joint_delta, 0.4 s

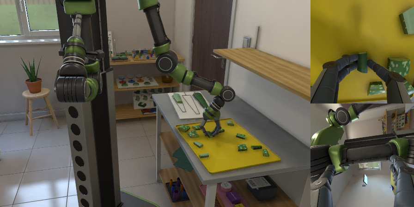R joints 54 -16 127 -2 111 1, 116 -264 1373, -57 81 14, -12 9 -99, 126, tips 0 -75 146, 12 74 147, -12 74 147. L joints 18 10 61 11 -109 16, 419 306 821, 0 0 -100, -83 -56 0, 19, tips 0 19 145, 12 -17 147, -12 -17 147. Torso joints 812. Base. Camera 784 -940 1530, -45 80 -39, 87 49 0

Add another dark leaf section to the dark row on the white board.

R501500501501500501500 L518466598490466488484t500494498i500505499m500506499 B500500500
